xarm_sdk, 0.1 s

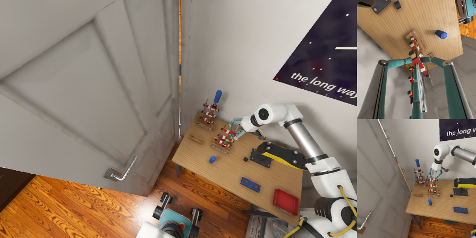R 665 -119 225, 8 23 -97, -42 89 17, 22, tips 0 -17 200, 15 9 200, -15 8 199. Base. Camera 213 20 985, 46 21 -86, 40 -91 -1
arm.set_servo_cartesian([664.6, -119.5, 224.8, 169.8, 9.6, -156.2])
arm.set_gripper_position(105)
arm.move_thumb(0.0, -17.3, 199.8)
arm.move_index(15.2, 8.6, 199.9)
arm.move_middle(-14.7, 8.1, 199.0)
base.move(0.0, 0.0, 0.0)

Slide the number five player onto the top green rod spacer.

arm.set_servo_cartesian([664.3, -119.3, 223.9, 169.8, 9.7, -156.2])
arm.set_gripper_position(34)
arm.move_thumb(0.0, -16.0, 199.3)
arm.move_index(8.3, 2.9, 197.4)
arm.move_middle(-12.5, 8.4, 198.4)
